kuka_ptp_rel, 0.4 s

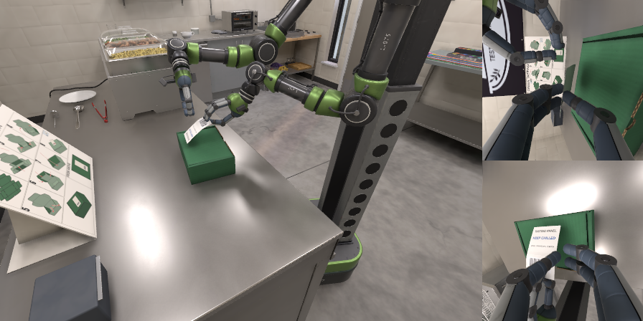R joints -9 34 65 65 -97 96, 629 18 171, -8 40 -91, 19 -89 -41, 4, tips 0 -11 146, 12 10 146, -12 10 146. L joints -35 -4 109 -24 -84 49, 557 69 161, 92 26 -31, -29 -8 -95, 0, tips 0 7 145, 12 -6 146, -12 -7 147. Torso joints 780. Base. Camera 515 831 537, -7 -80 -60, -99 10 -1

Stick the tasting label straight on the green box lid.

R: PTP_REL {A1 -3.85, A2 0.62, A3 -3.78, A4 -0.36, A5 3.46, A6 -1.79}
R: GRIP(4.1)
L: PTP_REL {A1 -0.10, A2 -0.07, A3 -2.55, A4 1.05, A5 1.02, A6 0.92}
